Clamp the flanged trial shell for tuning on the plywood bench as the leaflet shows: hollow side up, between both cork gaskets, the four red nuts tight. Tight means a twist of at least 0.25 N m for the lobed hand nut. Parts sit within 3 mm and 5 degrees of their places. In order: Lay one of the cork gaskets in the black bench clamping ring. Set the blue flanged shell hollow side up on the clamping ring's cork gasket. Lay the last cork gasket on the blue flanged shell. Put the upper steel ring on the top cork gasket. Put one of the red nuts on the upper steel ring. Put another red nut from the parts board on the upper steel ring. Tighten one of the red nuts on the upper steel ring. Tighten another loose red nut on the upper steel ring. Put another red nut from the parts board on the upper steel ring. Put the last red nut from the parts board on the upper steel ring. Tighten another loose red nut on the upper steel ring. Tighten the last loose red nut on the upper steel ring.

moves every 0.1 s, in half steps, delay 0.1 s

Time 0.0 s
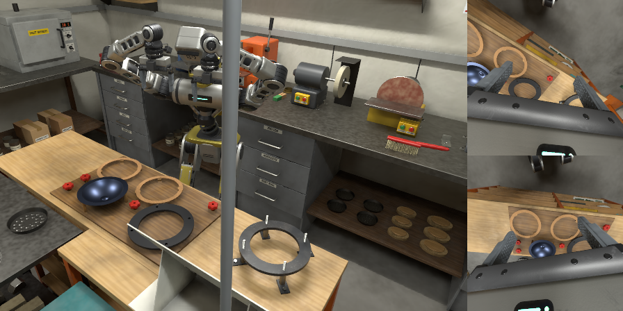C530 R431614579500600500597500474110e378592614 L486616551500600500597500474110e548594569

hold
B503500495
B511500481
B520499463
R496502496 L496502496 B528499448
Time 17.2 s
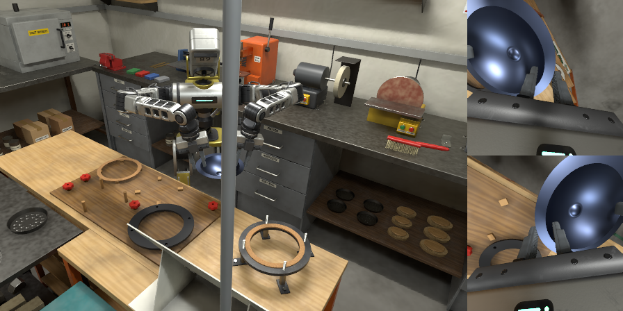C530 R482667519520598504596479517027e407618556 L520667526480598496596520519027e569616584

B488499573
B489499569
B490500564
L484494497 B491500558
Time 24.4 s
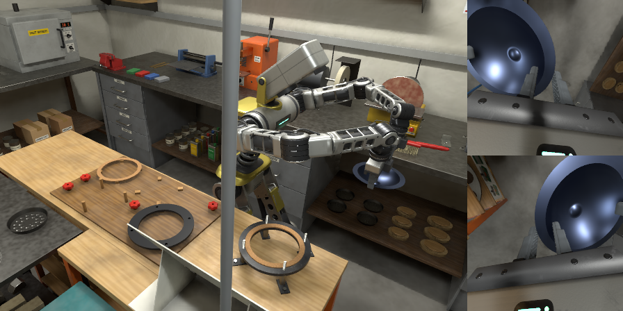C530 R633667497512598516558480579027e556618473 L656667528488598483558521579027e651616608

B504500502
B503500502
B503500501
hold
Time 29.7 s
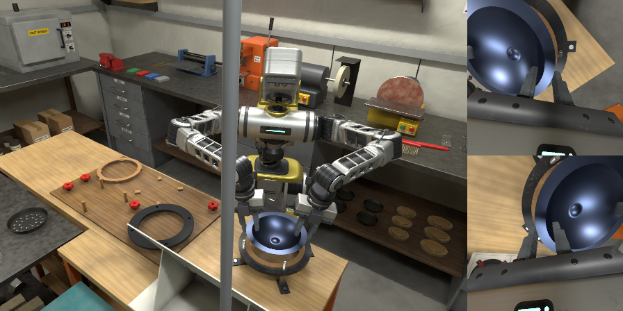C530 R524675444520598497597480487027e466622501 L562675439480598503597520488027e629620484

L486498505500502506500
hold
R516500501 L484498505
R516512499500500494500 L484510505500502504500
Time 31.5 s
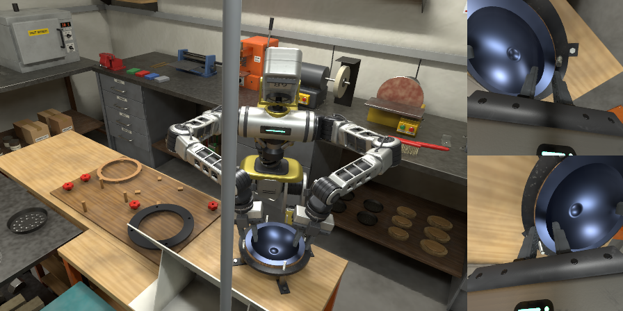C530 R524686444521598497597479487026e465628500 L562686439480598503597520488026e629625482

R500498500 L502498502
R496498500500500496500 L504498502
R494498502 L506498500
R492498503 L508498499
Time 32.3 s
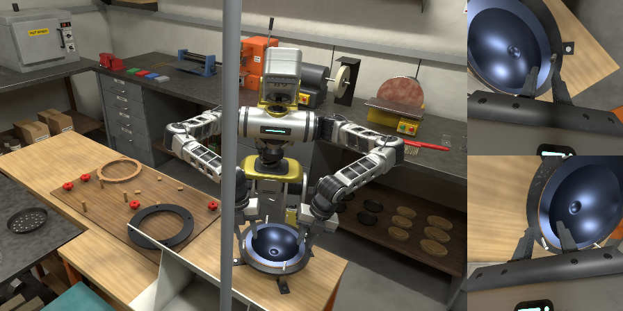C530 R522682445523597497596476487040e462627501 L565682439479598503597522487025e632625483

R440468553512550503500e439466547 L550460492501486492500e521472516
R417484573516570503500e419472566 L581478488501478490500e538482521
R404496584518582503500e410484583 L607494486501470486500
R399500590518586503500e413492593 L617500485503466484500
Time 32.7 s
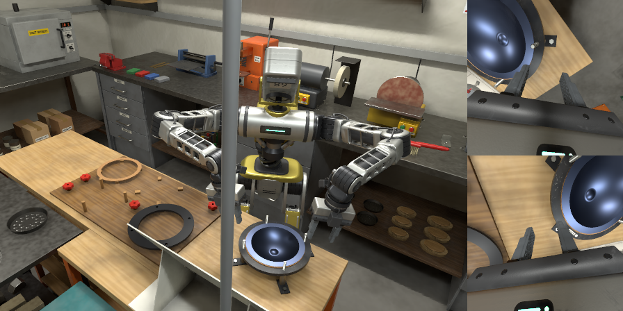C530 R507676457520598496582481447040e450621511 L578676437484599501599516501056e637620487

R397500592518586503500e421498600 L615500485503466484500
R397502592518586503500 L605500486501470484500
R397502592518588503500 L589500489501474486500
R397502590516588505500 L566500491501480490500
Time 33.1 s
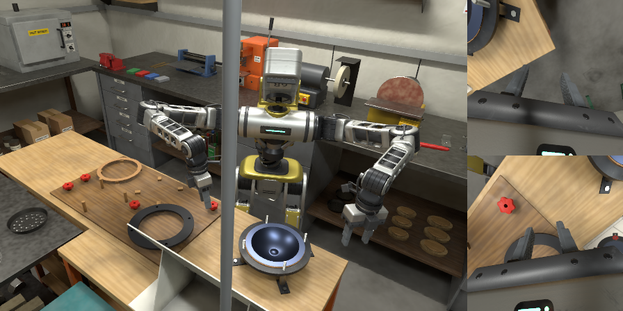C530 R485676477516599496532491406040e432621533 L602676434496600500597504525056e646619492

R397502590514588505500 L542500495500488494500
R395502592514588505500 L520500496
R395500592512588505500
R397500590512588505500 L500500500
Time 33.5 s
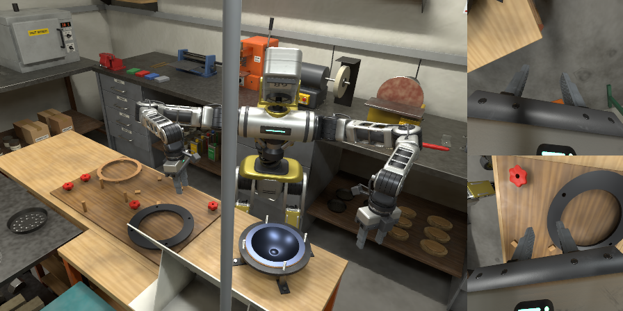C530 R462676497512599497466501406040e423631559 L611676433500600500595500532056e649620494

R397502590512588503500
R395502592510588505500e517574597
R395502592508590505500e527560586
R397502590508590505500e531534586
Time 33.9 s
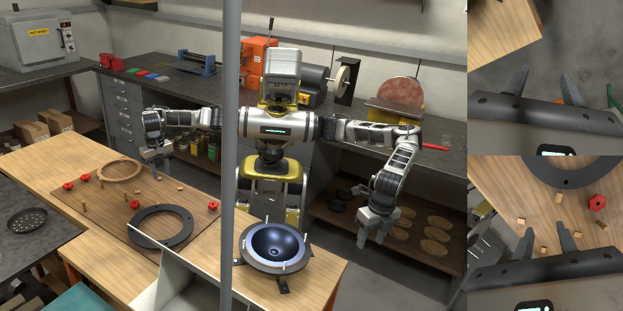C530 R440676517507600497415505448040e424646583 L611676433500600500595500532056e649620494

R395502592508588505500e533502586
R395500592506588506500e534482584
R397500590506586506500e534462574
R413514575506572506500e528452556
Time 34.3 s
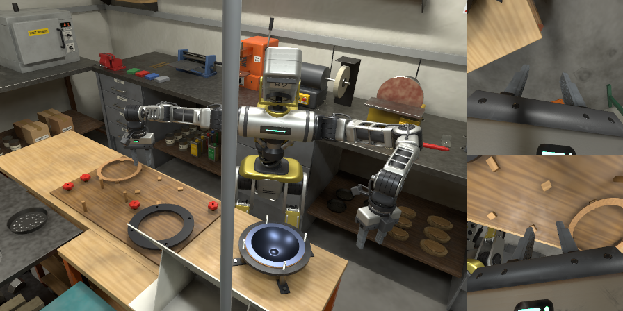C530 R417676537503600498401504513040e431649601 L611676433500600500595500532056e649620494

R434530557504554506500e525452544
R460538533502532504500e518468529
R485538513e509488511
R496524502500502502500e504502506
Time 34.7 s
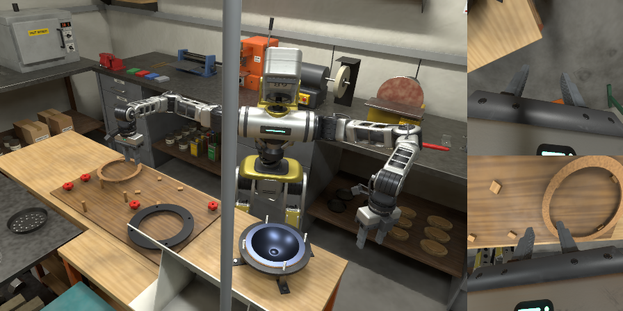C530 R405683547501600500411501545040e437640611 L610676433500600500595500532056e649620494

hold
hold
hold
R502518502
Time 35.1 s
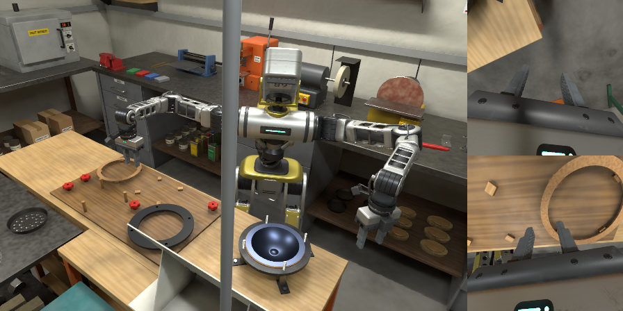C530 R405685548500600500411500546040e437641612 L610676433500600500595500532056e649620494

R502538504
R502546504
R500546502
R500538502
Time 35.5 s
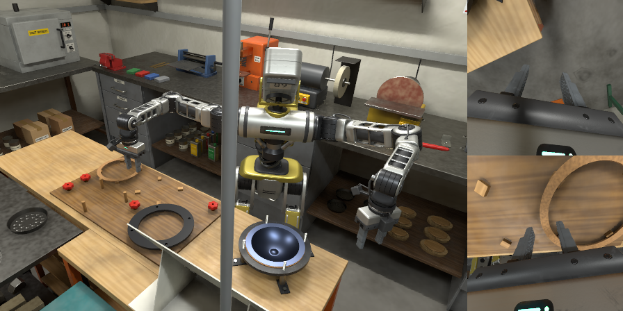C530 R406693548500600500411500546040e438641613 L610676433500600500595500532056e649620494

R500526502e502506502
R500514500e500506500
Re500502500
hold
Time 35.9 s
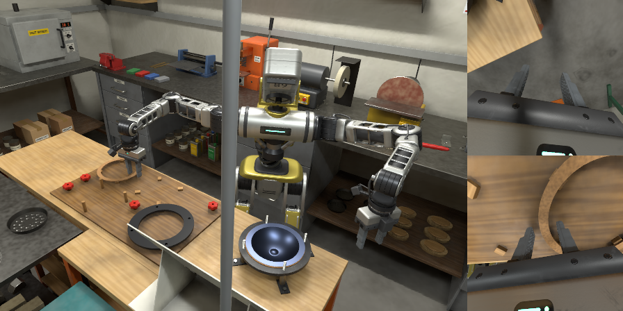C530 R406698548500600500411500545040e438641613 L610676433500600500595500532056e649620494

R500498500500500500460
hold
hold
hold
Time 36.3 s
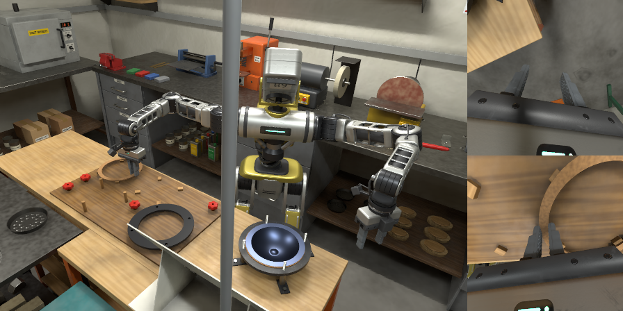C530 R406698548500600500411500546013e438641613 L610676433500600500595500532056e649620494

hold
hold
R500476500
R500448500
R504422498502498500500
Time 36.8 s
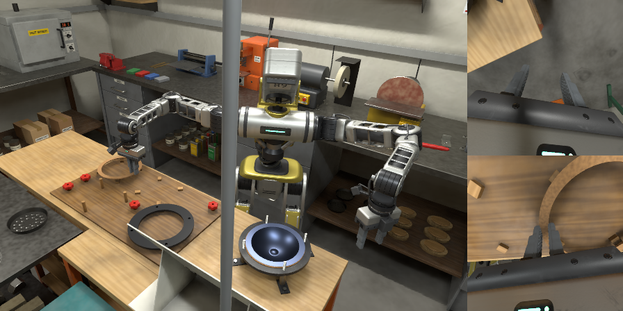C530 R406694548500600500411500545012e438641613 L610676433500600500595500532056e649620494

R511408489500490500500e491474489 Le500500498
R534426467500472500500e489462483
R558456443500454500500e480472469
R577480428502440500500e471492456
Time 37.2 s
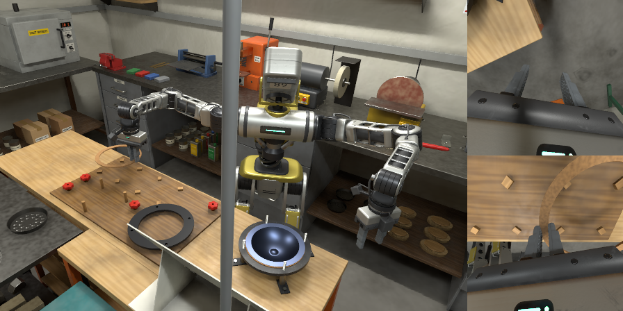C530 R411678543500600500405500532012e437635611 L610676433500600499595500532056e649620494

R584494419500432498500e463506441
R588502415500430498500
R592502415500430500500
R596500414500430500500
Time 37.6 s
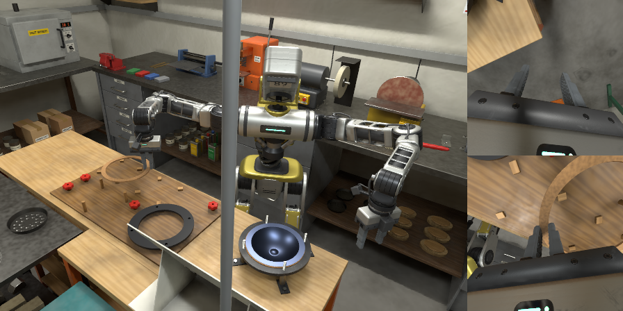C530 R430676525500600500402500481012e429635598 L610676433500600500595500532056e649619494

R598500414500430498500
R600502414500430498500
R600500416498430498500
R602500420498430498500
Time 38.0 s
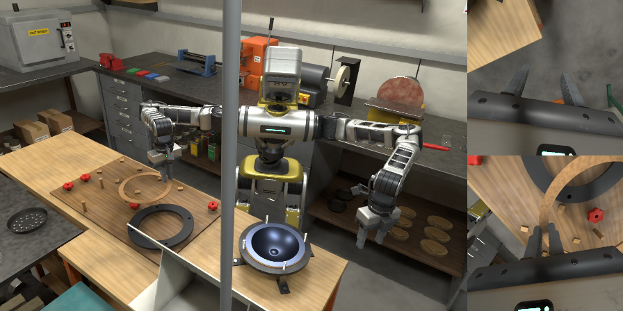C530 R451676506500600501426500433012e422637574 L610676433500600500595500532056e649619494

R602500424498430500500
R603500430500430500500e526508370
R605500436500430500500e539498377
R608498438498430498500e551498384
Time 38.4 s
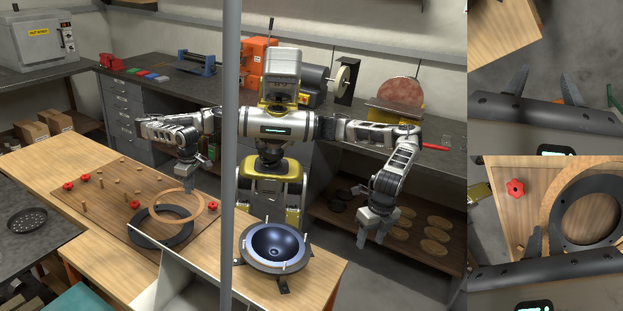C530 R474676490500600501472501404012e425640544 L610676433500600500595500532056e649620494

R608498438498430498500e558492391
R603500436500430498500e569484400 Le500496502
R601502432498430500500e577484408
R601502428498428500500
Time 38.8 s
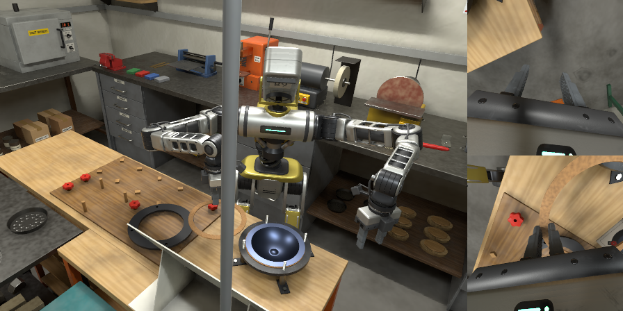C530 R498676476500600501526501403012e438638519 L611676433500600500595500532056e649619494

R599498426498430498500
R591500429498434498500
R581500436498442498500
R560500451498456500500
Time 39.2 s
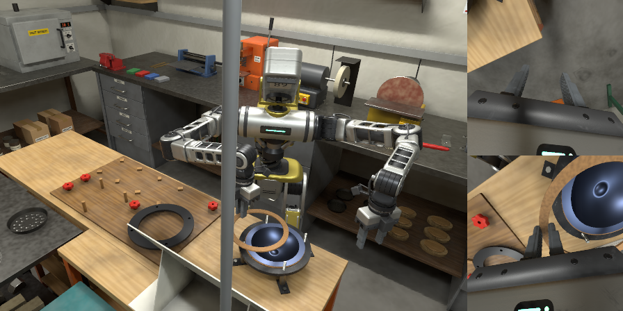C530 R519676461500600501571500429012e458636502 L610676433500600500595500532056e649619494

R538500469498472500500
R517500483500486498500
R504500494
hold
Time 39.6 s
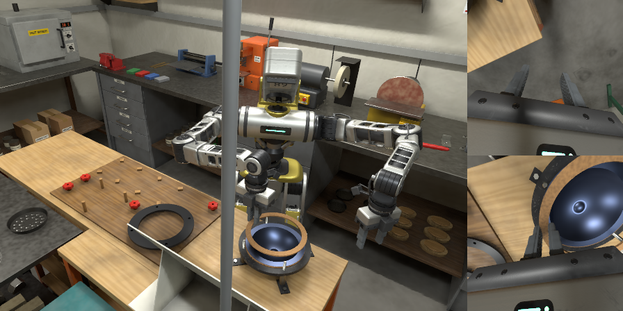C530 R526676455500600500583500444012e469635497 L610676433500600500595500532056e649619494

hold
R498516498
R498532498
R500538500
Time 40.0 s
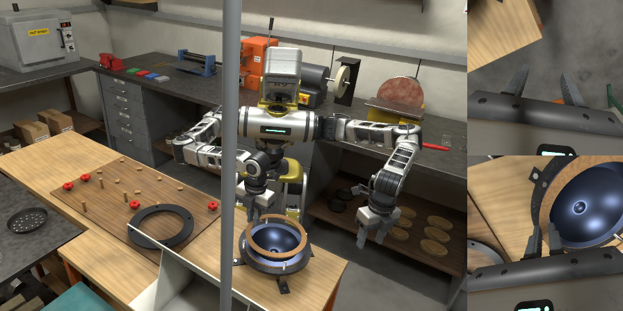C530 R526678455500600500583500443012e469636497 L610676433500600500595500532056e649619494

R500536500
R500530500
R500520500
R500510500
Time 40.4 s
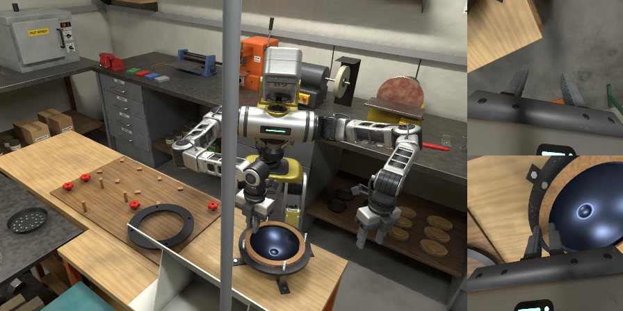C530 R526686455500600500582500443012e469640497 L610676433500600500595500532056e649619494

hold
hold
L478500502502502500500
R500500502500500500519 L452500504502504500500
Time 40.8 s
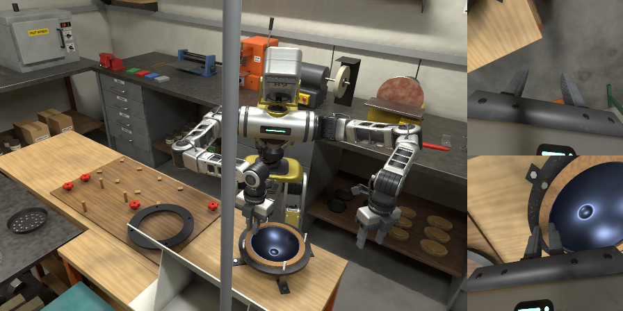C530 R526686455500600500582500443012e468641497 L610676433500600500595500532056e649619494

L422500504500508500500
R500498500 L400500506500512500500
R500478500 L386500507500512500500e431486469
R496456498500500500524 L378500507500512500500
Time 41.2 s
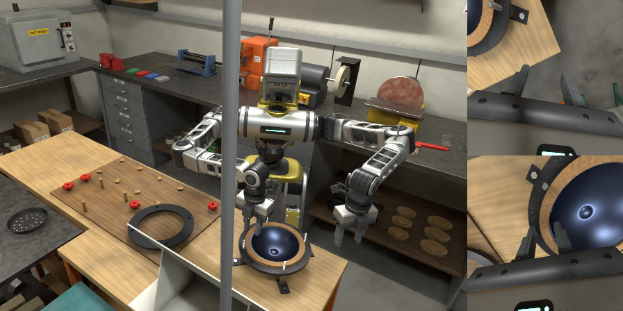C530 R526686455500600500582500443031e468641497 L591676434500600501597500525056e641619489

R471450492500494500500 L378498509498514500500
R441458484500486500500 L376500509500514500500
R408476477500478500500 L376500507500514500500
R387494471500472500500 L376500507500514500500
